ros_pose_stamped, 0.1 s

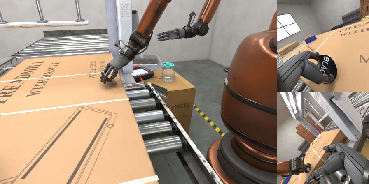R 518 -101 1037, 9 100 2, 96 -8 -26, 81, tips 13 -10 103, 18 89 104, 3 90 105, -11 90 102. L 618 262 896, 39 21 -90, 15 -98 -17, 49, tips 13 -11 105, 20 -72 105, 5 -72 105, -8 -34 54. Camera 171 733 1161, 47 -75 -46, -85 -53 -1
right_pose: {position: {x: 0.5176, y: -0.1010, z: 1.0370}, orientation: {x: -0.575, y: -0.401, z: -0.458, w: 0.547}}
right_gripper: {position: 0.0806}
right_thumb: {thumb_x: 0.0125, thumb_y: -0.0103, thumb_z: 0.1033}
right_index: {index_x: 0.0178, index_y: 0.0890, index_z: 0.1043}
right_middle: {middle_x: 0.0033, middle_y: 0.0896, middle_z: 0.1053}
right_ring: {ring_x: -0.0106, ring_y: 0.0899, ring_z: 0.1022}
left_pose: {position: {x: 0.6177, y: 0.2615, z: 0.8960}, orientation: {x: -0.972, y: -0.055, z: -0.205, w: 0.097}}
left_gripper: {position: 0.0485}
left_thumb: {thumb_x: 0.0126, thumb_y: -0.0107, thumb_z: 0.1046}
left_index: {index_x: 0.0200, index_y: -0.0715, index_z: 0.1053}
left_middle: {middle_x: 0.0050, middle_y: -0.0722, middle_z: 0.1046}
left_ring: {ring_x: -0.0083, ring_y: -0.0338, ring_z: 0.0541}

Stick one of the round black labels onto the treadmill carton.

right_pose: {position: {x: 0.5172, y: -0.1010, z: 1.0372}, orientation: {x: -0.574, y: -0.401, z: -0.459, w: 0.547}}
left_pose: {position: {x: 0.6130, y: 0.2656, z: 0.8962}, orientation: {x: -0.972, y: -0.056, z: -0.204, w: 0.098}}
left_gripper: {position: 0.0369}
left_thumb: {thumb_x: 0.0133, thumb_y: -0.0198, thumb_z: 0.1042}
left_index: {index_x: 0.0195, index_y: -0.0662, index_z: 0.1055}
left_middle: {middle_x: 0.0050, middle_y: -0.0667, middle_z: 0.1047}
left_ring: {ring_x: -0.0083, ring_y: -0.0337, ring_z: 0.0517}
